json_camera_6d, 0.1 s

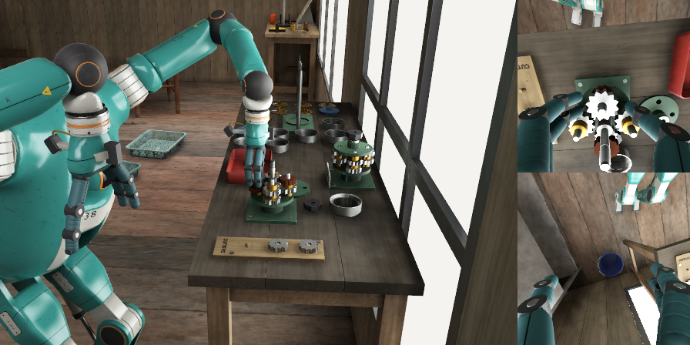R -244 73 781, 0 91 41, 33 -39 86, 126, tips 0 -75 146, 12 74 147, -12 74 147. L -4 7 1288, -1 91 40, 19 -40 90, 60, tips 0 39 145, 12 -38 146, -12 -38 146. Base. Camera 633, 1 -91 -41
{"right": {"position": [-0.244, 0.073, 0.781], "rotation": [-0.944, -0.134, 0.303, 0.331, -0.385, 0.861], "gripper": 0.126, "thumb": [0.000, -0.075, 0.146], "index": [0.012, 0.074, 0.147], "middle": [-0.012, 0.074, 0.147]}, "left": {"position": [-0.004, 0.007, 1.288], "rotation": [-0.982, -0.082, 0.172, 0.190, -0.395, 0.899], "gripper": 0.060, "thumb": [0.000, 0.039, 0.145], "index": [0.012, -0.038, 0.146], "middle": [-0.012, -0.038, 0.146]}, "base": [0.000, 0.000, 0.000]}

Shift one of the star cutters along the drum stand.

{"right": {"position": [-0.244, 0.073, 0.781], "rotation": [-0.944, -0.134, 0.303, 0.331, -0.385, 0.861], "gripper": 0.126, "thumb": [0.000, -0.075, 0.146], "index": [0.012, 0.074, 0.147], "middle": [-0.012, 0.074, 0.147]}, "left": {"position": [-0.004, 0.007, 1.288], "rotation": [-0.981, -0.082, 0.174, 0.192, -0.395, 0.899], "gripper": 0.058, "thumb": [0.000, 0.037, 0.145], "index": [0.012, -0.036, 0.146], "middle": [-0.012, -0.036, 0.146]}, "base": [0.000, 0.000, 0.000]}
